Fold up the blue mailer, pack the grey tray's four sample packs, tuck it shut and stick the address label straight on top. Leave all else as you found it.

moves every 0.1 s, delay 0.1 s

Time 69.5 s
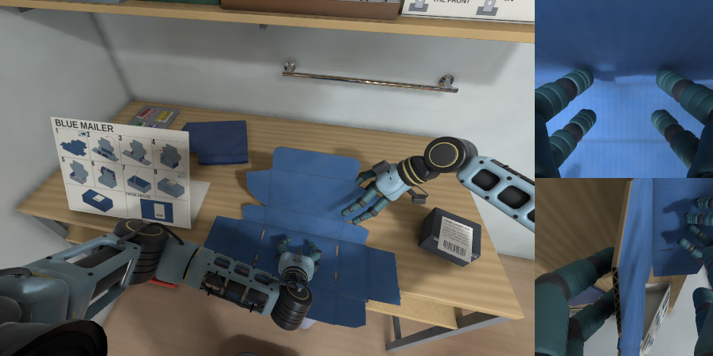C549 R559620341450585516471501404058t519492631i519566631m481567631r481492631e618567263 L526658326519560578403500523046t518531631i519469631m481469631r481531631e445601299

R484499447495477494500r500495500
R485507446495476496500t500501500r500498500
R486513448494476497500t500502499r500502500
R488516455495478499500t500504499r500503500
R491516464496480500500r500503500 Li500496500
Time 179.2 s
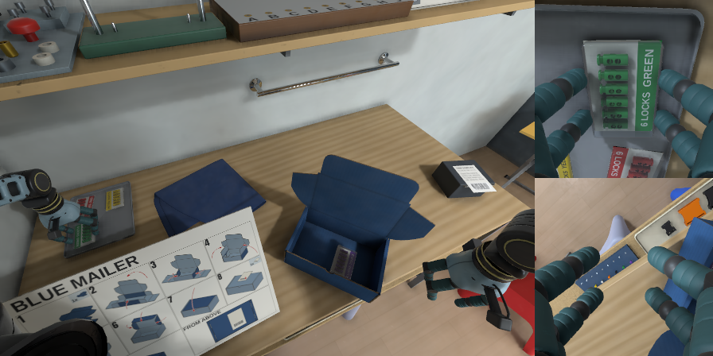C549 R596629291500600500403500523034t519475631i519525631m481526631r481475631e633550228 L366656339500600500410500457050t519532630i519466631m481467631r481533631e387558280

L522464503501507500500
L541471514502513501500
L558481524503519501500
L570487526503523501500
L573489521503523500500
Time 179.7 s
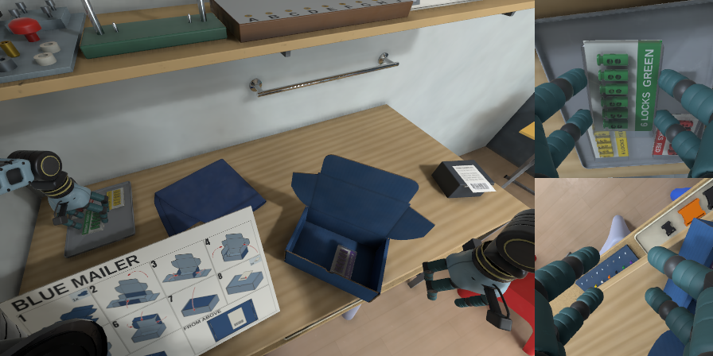C549 R596629292500600500403500523034t519475631i519525631m481526631r481475631e633550229 L384646347499600503403500477050t519532630i519466631m481467631r481533631e385555277

L575488511503523500500
L577489501503523500500
L579489493504523499500
L579489489504522499500
L576487487504519498500e506499514
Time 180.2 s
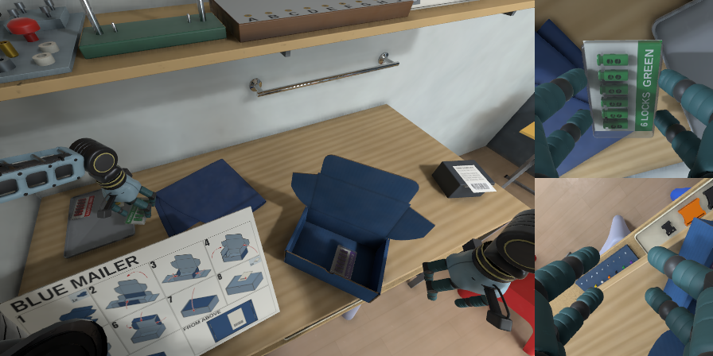C549 R596629292500600500403500523034t519475631i519525631m481526631r481475631e632550228 L418641349500600509401499512050t519532630i519466631m481467631r481533631e387556281

L572485487504517498500e508497516
L566479489505514497500
L559472490507511496500
L552460491509509493500
L547448492511508491500
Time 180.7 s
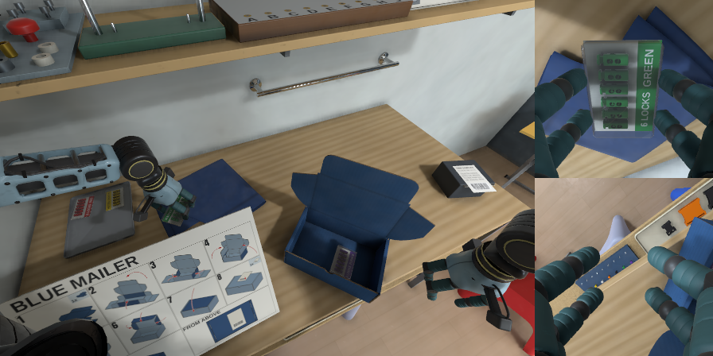C549 R596629291500600500403500523034t519475631i519525631m481526631r481475631e632550228 L447631344507598518405501532050t519532630i519466631m481467631r481533631e389554285

L542438493512508489500
L541434493512507489500
L542435494510506490500
L546439495508505492500
L553447497503504497500e523484535
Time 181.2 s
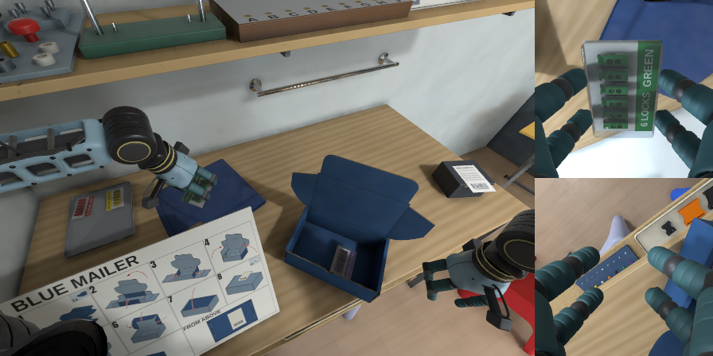C549 R596629292500600500403500523034t519475631i519525631m481526631r481475631e632550229 L467603343523592533410507542050t519532630i519466631m481467631r481533631e389551285

L560455499497502502500
L567461501491501508500
L572466501488501512500
L572473498488501512500
L568482494490501510500e580479537
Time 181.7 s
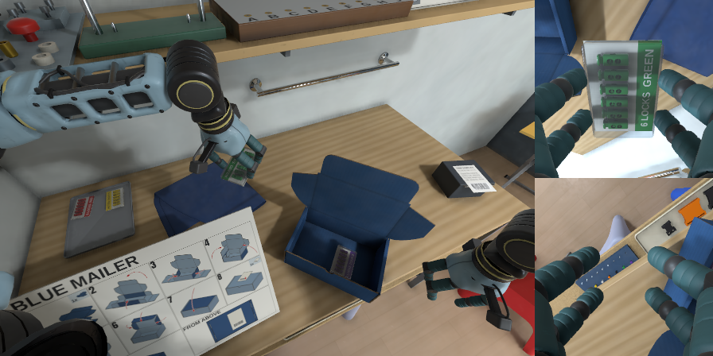C549 R596629291500600500403500523034t519475631i519525631m481526631r481475631e632550228 L496586343513597521410502544050t519532630i519466631m481467631r481533631e415540311

L559499489494500506500
L550517486
L542539484
L537555484
L533567483e530526507
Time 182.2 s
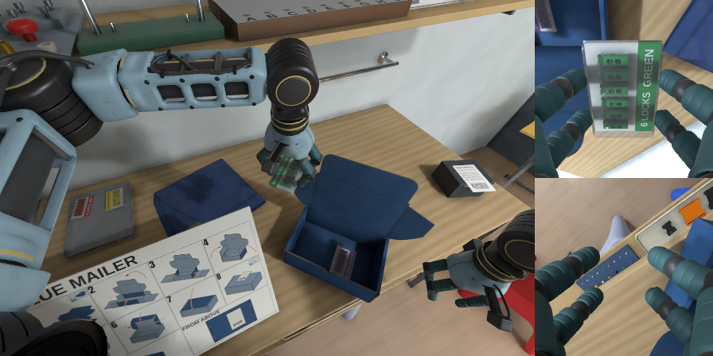C549 R596629291500600500403500523034t519475631i519525631m481526631r481475631e632550228 L519595338506599515410499544050t519532630i519466631m481467631r481533631e439541319

L531571483e531530505
L530573483e533532503
L530573483500501499500e536537499
L530572484496500505500e548536494
L530569485493500510500
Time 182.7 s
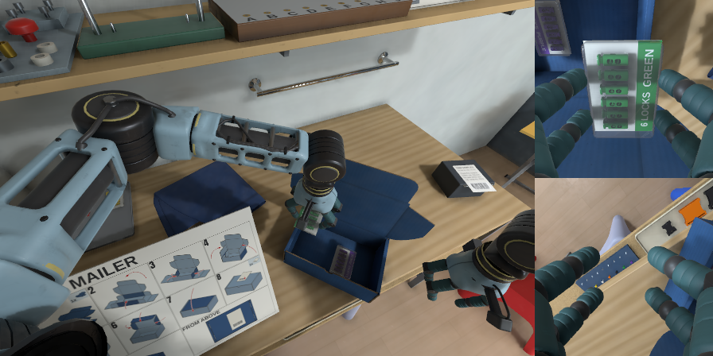C549 R596629291500600500403500523034t519475631i519525631m481526631r481475631e632550228 L533628331504599514410498544050t519532630i519466631m481467631r481533631e456555320

L527563488495500511500
L522556490498500507500
L512548494501500503500
L503542497
L498533499
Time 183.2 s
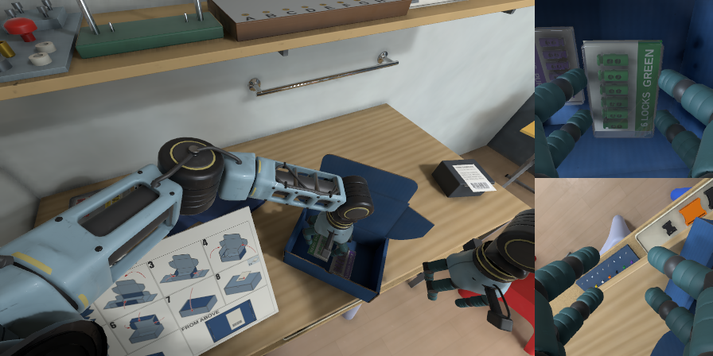C549 R595628291500600500403500523034t519475631i519525631m481526631r481475631e631550228 L542651327492599508410489543050t519532630i519466631m481467631r481533631e475569312

L497525500
L498517499
L499511499
L499506500
hold
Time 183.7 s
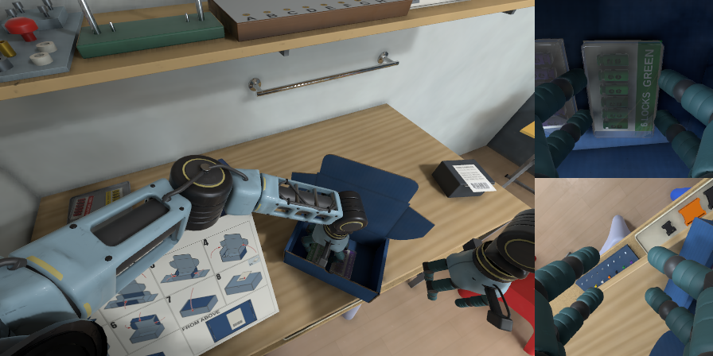C549 R595628291500600500403500523034t519475631i519525631m481526631r481475631e632550228 L542659327493599509411489543050t519532630i519466631m481467631r481533631e476573310

hold
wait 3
L498499499
L497499499
hold
hold
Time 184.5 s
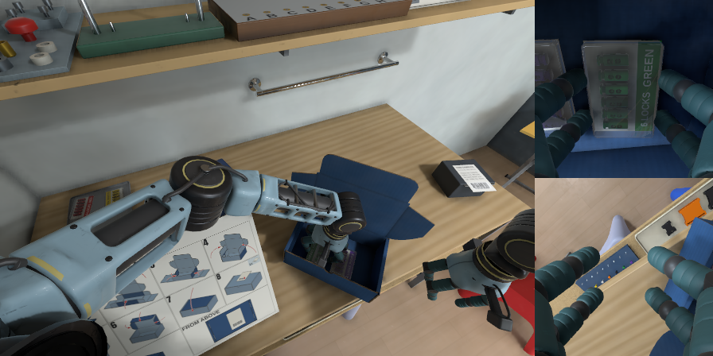C549 R595628291500600500403500523034t519475631i519525631m481526631r481475631e632550228 L541659327493599509411490544050t519532630i519466631m481467631r481533631e476573310

hold
Lt500492499i500514498m500513498r500488498
Lt500497500i500505500m500504500r500496500
Lt500501500i500499500m500499500r500501500
Lt500503500i500497500m500497500r500503500
Lt500504500i500496500m500496500r500504500
hold
Lt500503500m500498500
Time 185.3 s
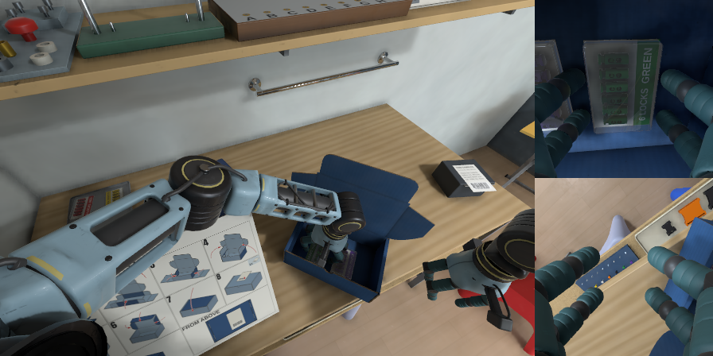C549 R595628291500600500403500523034t519475631i519525631m481526631r481475631e632550228 L541659327493599509411490544057t519536631i519463631m481463631r481537631e476573310

hold
Lt500501500
hold
L499497499
L499491499i500499500
L498482499e498488505
L495463500i500501500r500501500e491477511
L490444502500500499500i500501500e481466517
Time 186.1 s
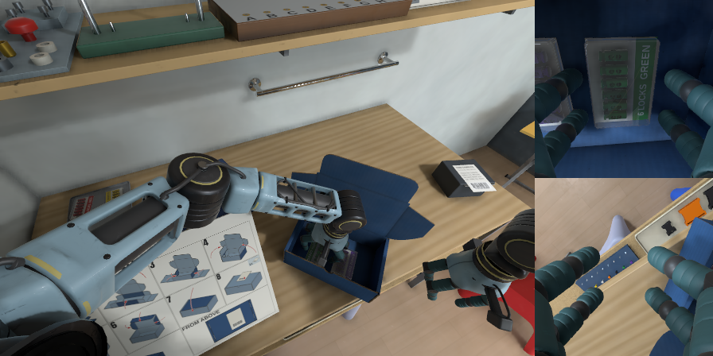C549 R595629291500600500403500523034t519475631i519525631m481526631r481475631e632550228 L541656327493599509410490543060t519538631i519461631m481462631r481537631e474569312

L481432506503501493500e459461523
L472429509505501488500
L467428512505501488500
L465427514503500492500
L465426515e456463502
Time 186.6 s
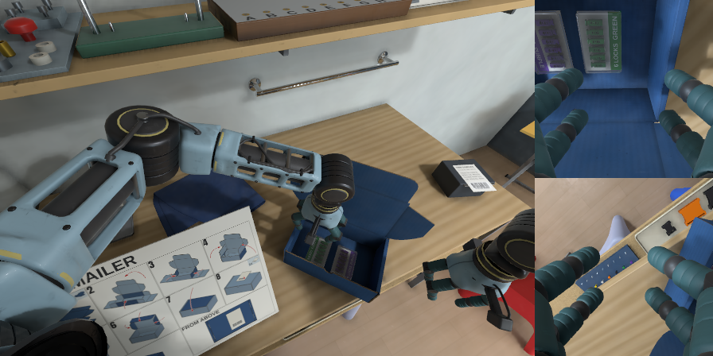C549 R595628291500600500403500523034t519475631i519525631m481526631r481475631e632550228 L532626331506599515410499544059t519538631i519462631m481462631r481538631e452552320

L466425515
L466426516
L464428516
L459438516
L455451515500500500500e462482489
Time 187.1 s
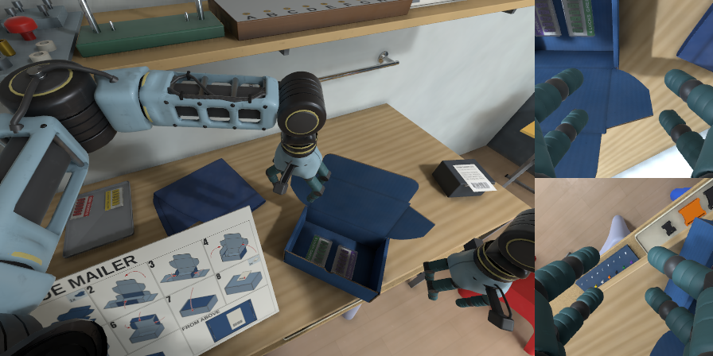C549 R596628291499600500403499523034t519475631i519525631m481526631r481475631e632550228 L517593338508598516410500544059t519538631i519462631m481462631r481538631e435538318

L448473512502500498500
L441493509505500496500
L432512504509500492500
L425524500512500488500
L424532497512499488500
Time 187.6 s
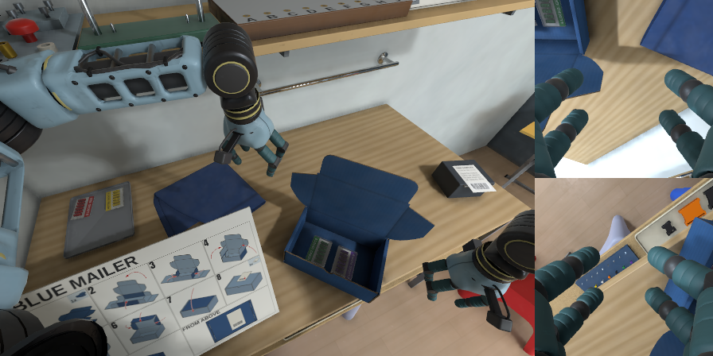C549 R596629291499600500403499523034t519475631i519525631m481526631r481475631e632550228 L492587343515596523410504544059t519538631i519462631m481462631r481538631e406543305

L427537497510498491500
L435544498504497496500
L443552500498496502500
L451561502493495506500
L455566503490494509500
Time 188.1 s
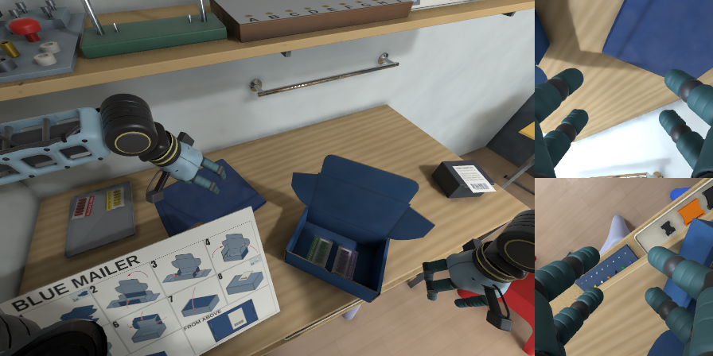C549 R596629292500600500403500523034t519475631i519525631m481526631r481475631e633550229 L464607343523592532409508542059t519538631i519462631m481462631r481538631e387552282

L456567503489493510500
L455563504490493510500
L452552507492492509500
L449540512495490507500
L445528522498486504500
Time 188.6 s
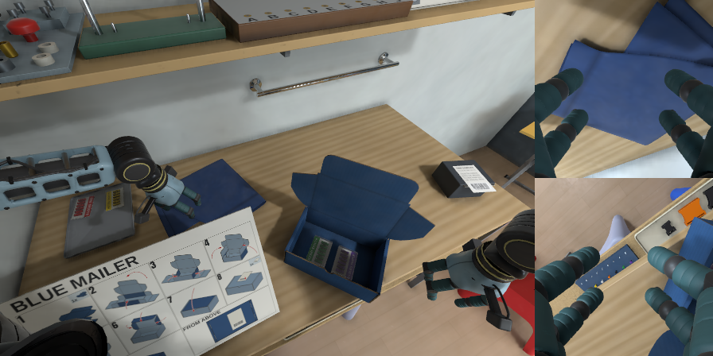C549 R596629291500600500403500523034t519475631i519525631m481526631r481475631e632550228 L443634345508598519405502531059t519538631i519462631m481462631r481538631e387555282

L441521532499483502500e502501505
L438516541500481501500e506500512
L436512546501478500500
L435509546501477500500
L433507542502476500500
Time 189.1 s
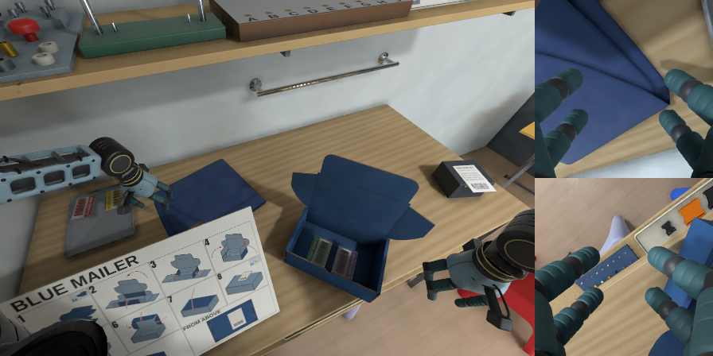C549 R596629292500600500403500523034t519475631i519525631m481526631r481475631e632550228 L415643360501598518400500504059t519538631i519462631m481462631r481538631e390556287

L431506532503476501500
L430504521504477502500
L427503510506477502500
L429501502508479503500
L449500499506485503500
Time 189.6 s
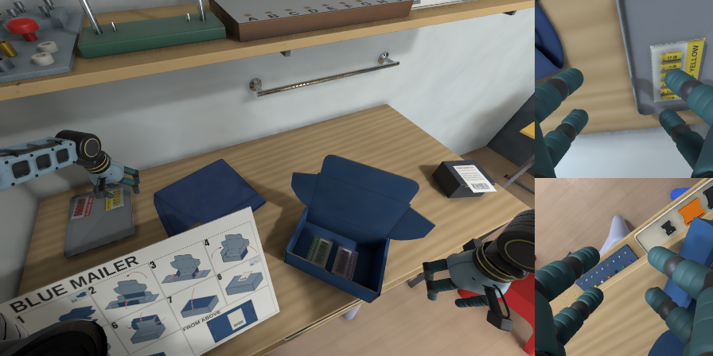C549 R596629291500600500403500523034t519475631i519525631m481526631r481475631e632550228 L383646371493597522405500469059t519538631i519462631m481462631r481538631e392559289

L475499499504492502500
hold
hold
hold
hold
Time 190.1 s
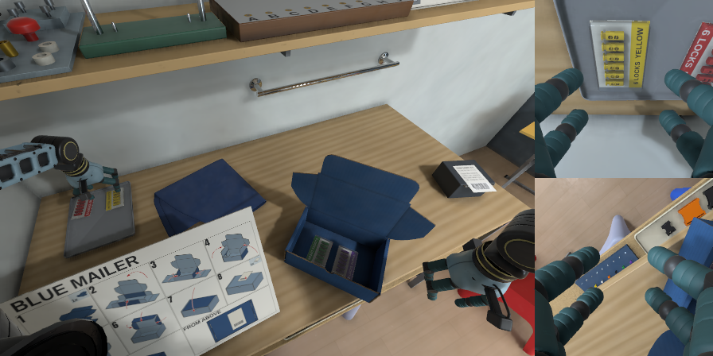C549 R596629291500600500403500523034t519475631i519525631m481526631r481475631e632550228 L373647371489596525408500460059t519538631i519462631m481462631r481538631e392560289

hold
L501498499
L502498499
hold
hold
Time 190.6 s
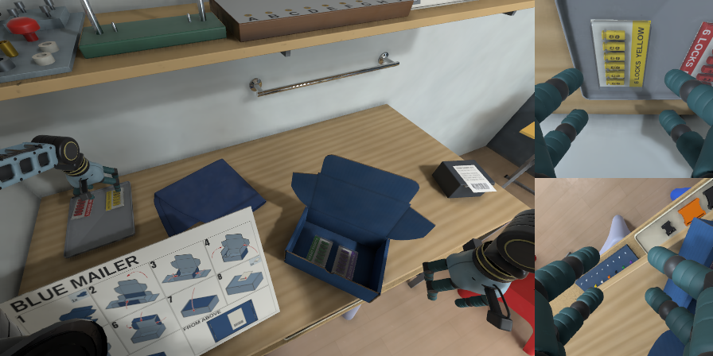C549 R596629291500600500403500523034t519475631i519525631m481526631r481475631e633550228 L374646371489596525408500460059t519538631i519462631m481462631r481538631e392560289

hold
L498512505
L496525510
L497531509
L499528505e519518517
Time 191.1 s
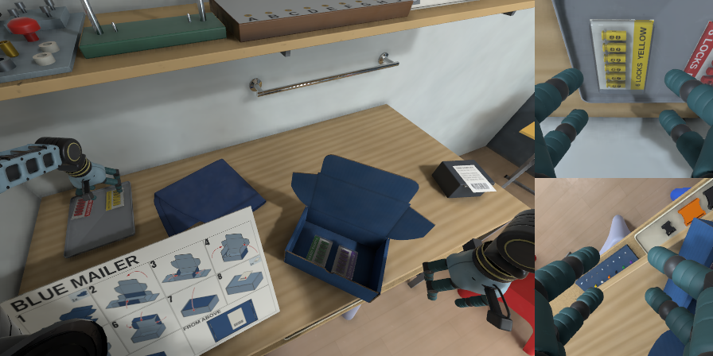C549 R596629292500600500403500523034t519475631i519525631m481526631r481475631e633550228 L373653374489596525408500460059t519538631i519462631m481462631r481538631e397564294

L500520500e513511511
L500513498
L500506498
hold
hold
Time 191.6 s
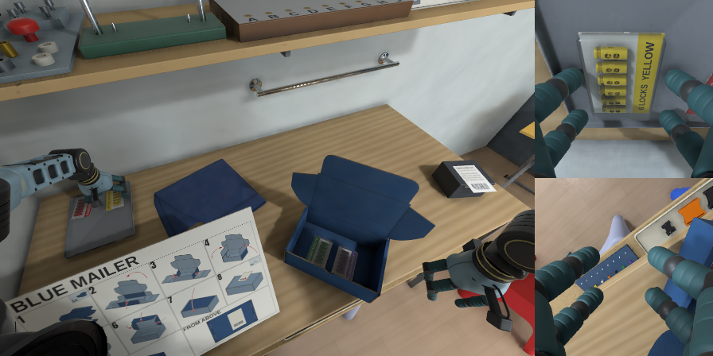C549 R596629291500600500403500523034t519475631i519525631m481526631r481475631e632550228 L373659374489596525408500460059t519538631i519462631m481462631r481538631e400568297

Li500499500
Li500499500
Lt500495500i500505500m500506500r500494500
Lm500510500r500490500
Lt500495500m500505500r500495500
Lt500495500i500505500m500505500r500495500
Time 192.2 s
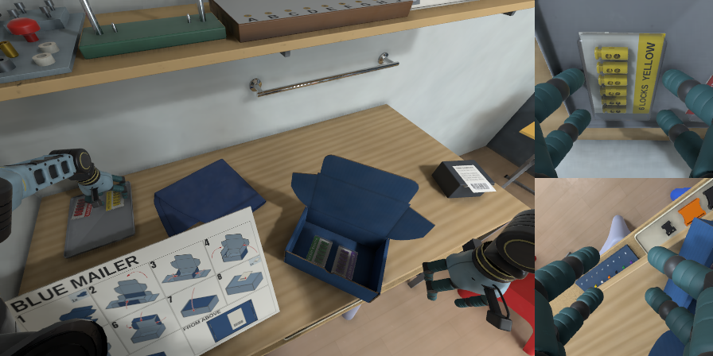C549 R596629292500600500403500523034t519475631i519525631m481526631r481475631e632550228 L373659374489596525408500460054t519534631i519464631m481468631r481532631e400568297

Lt500500501i500501500m500504500r500496500
Lt500496500i500507499m500507499r500493499
Lt500492499i500514498m500512497r500488497
Lt500489498i500519497m500515496r500485496
Li500517497
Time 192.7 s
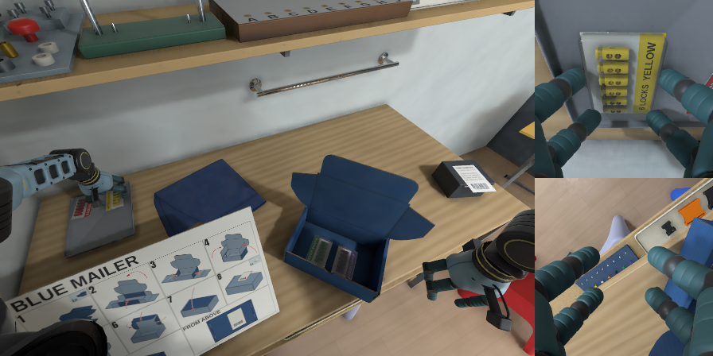C549 R596629292500600500403500523034t519475631i519525631m481526631r481475631e632550228 L373659374489596525408500460050t519533631i519466631m481474630r481523630e400568297

Lm500511497
Li500514498r500498500
hold
hold
L500489498
L502477496500501500500
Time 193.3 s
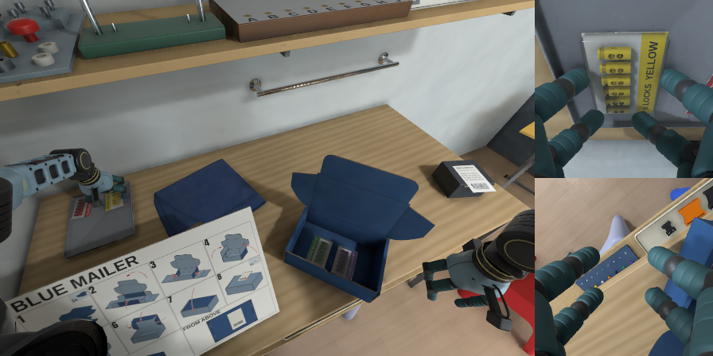C549 R596629291500600500403500523034t519475631i519525631m481526631r481475631e632550228 L373659374489596525408500460050t519534631i519468631m481476630r481514628e399567297

L512466491499503499500
L526465486498506499500
L548472489496512498500
L566482494494518498500
L574488493494522498500
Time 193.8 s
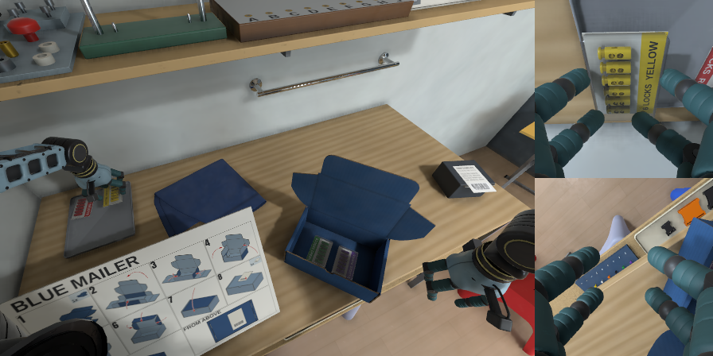C549 R596629292500600500403500523034t519475631i519525631m481526631r481475631e633550228 L384647371492597523405500469050t519534631i519468631m481476630r481514628e392558290

L574490485495523499500
L570489472497523500500i500514497m500509498
L568488460499523500500
L566488453499523499500
L565487451499522499500
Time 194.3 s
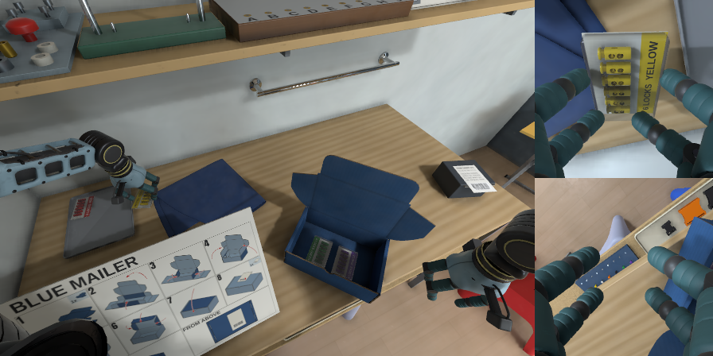C549 R596629291500600500403500523034t519475631i519525631m481526631r481475631e632550228 L415642361499598520400499503050t519534631i519468631m481476630r481514628e388556284

L563486457499520499500
L560483464500517499500e499495501
L556475473501514497500
L552465481503511495500
L548452487506510492500
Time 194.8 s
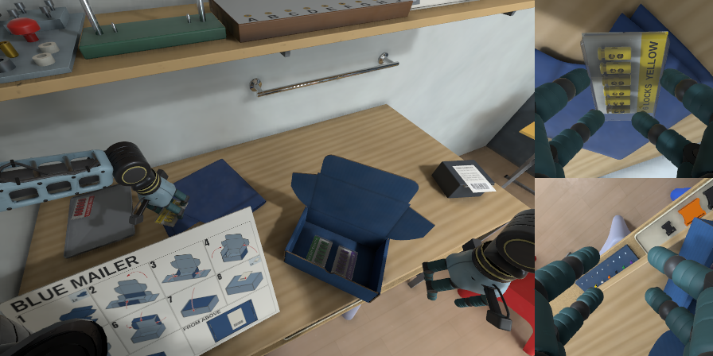C549 R596629292500600500403500523034t519475631i519525631m481526631r481475631e632550228 L442634345506598521404500530050t519534631i519468631m481476630r481514628e388554283

L545441491508508491500
L543434494510507490500
L544433496509506490500
L547438497508506492500
L552444497505505495500
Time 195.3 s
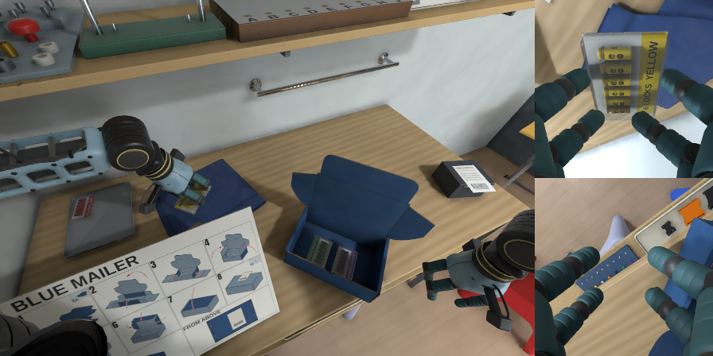C549 R596629292500600500403500523034t519475631i519525631m481526631r481475631e632550229 L463608343521592532409507540050t519534631i519468631m481476630r481514628e388551284

L560452498499504501500e536479550
L567458500493502506500
L572464501488501511500t500487498m500507498
L574469500487501513500t500489498m500503499
L570479496489501511500
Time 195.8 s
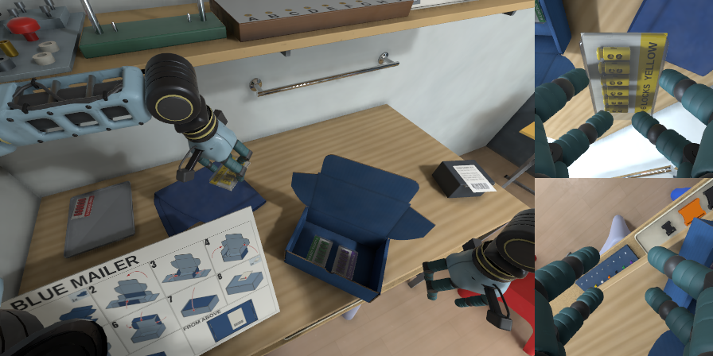C549 R596629292500600500403500523034t519475631i519525631m481526631r481475631e632550228 L490588343516596524410504544050t519532631i519467631m481485628r481514628e413540309

L562493491493501507500t500491498i500513497m500498500r500502500e569485527
L551515487i500512498m500497501r500503501
L542536486t500492499r500504501
L534556485t500493499m500498501
L531567485r500501500
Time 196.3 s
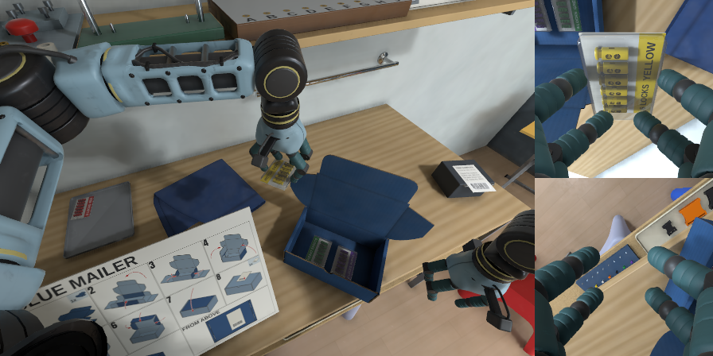C549 R596629291500600500403500523034t519475631i519525631m481526631r481475631e632550228 L515592339507599515410499544050t519532631i519466631m481483628r481517629e437540319

L530573484e531530506
Re500500501 L532573482t500491499i501515498m500501500r500498500
L536566479
L543557476m500502499r500498499
L551547471502500498500m500501499r500500499
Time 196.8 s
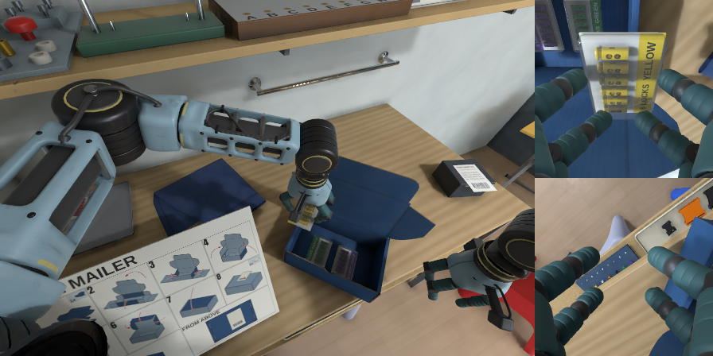C549 R596628291500600500403500523034t519475631i519525631m481526631r481475631e632550228 L531622332507599515410499544050t519532631i519466631m481483629r481516629e455552320

L557539468503500497500t500492499i501514498m500499500r500501500
L555537471i501513498
L547539478
L532542488502501498500
L519543495i501514498
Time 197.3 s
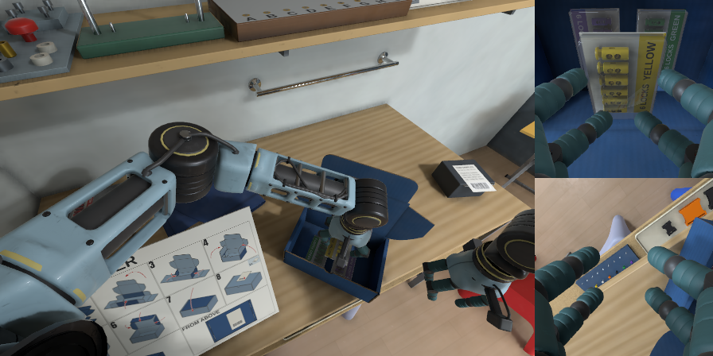C549 R595629291500600500403500523034t519475631i519525631m481526631r481475631e631550228 L554641321507598517410499544050t519532631i519466631m481483628r481517628e478565312

L508538498
L502530499
L498520499
L498513500
hold
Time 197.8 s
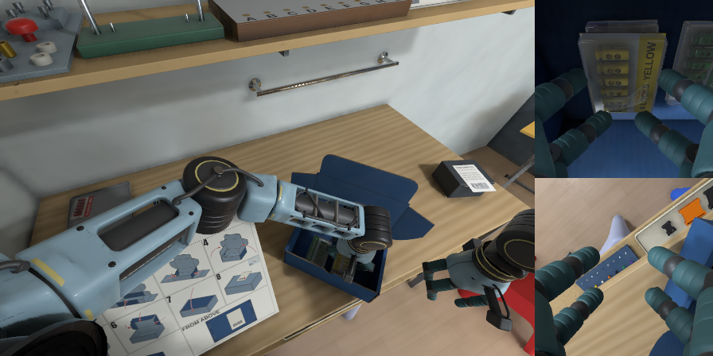C549 R595629291500600500403500523034t519475631i519525631m481526631r481475631e632550228 L558655320509598518410500544050t519532631i519466631m481483629r481517628e482572307

hold
L498500499
L498500499
hold
hold
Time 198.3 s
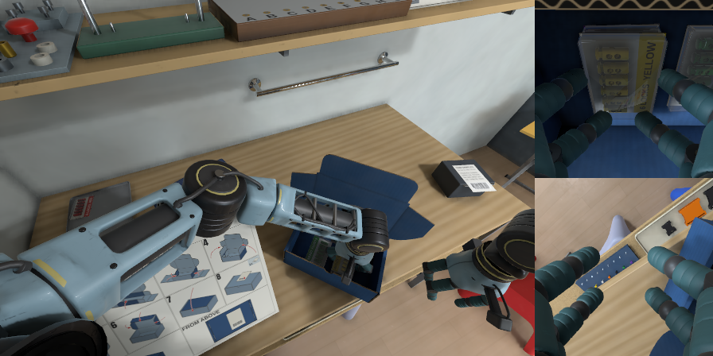C549 R595629291500600500403500523034t519475631i519525631m481526631r481475631e632550228 L558656321509598519410500544050t519532631i519466631m481483629r481517628e482573307

hold
L497500499
hold
L497500500
L498499500
hold
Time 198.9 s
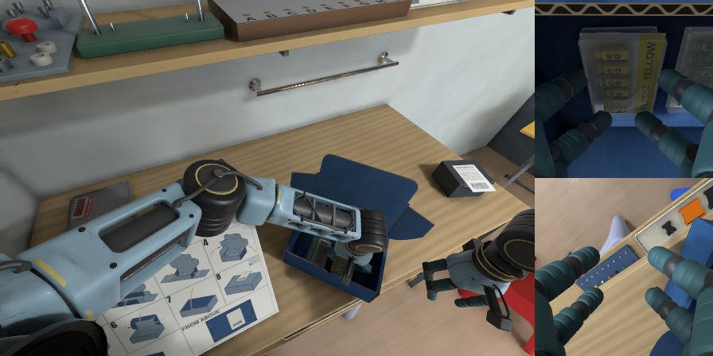C549 R595629291500600500403500523034t519475631i519525631m481526631r481475631e632550228 L558656321509598519410500544050t519532631i519466631m481483629r481517628e482573307

hold
Lt500496499i500507499
Lt500499500i500499500e502497499
Lt500502500i500498500m500498500r500502500
Lt500504500i500496500m500495500r500505500
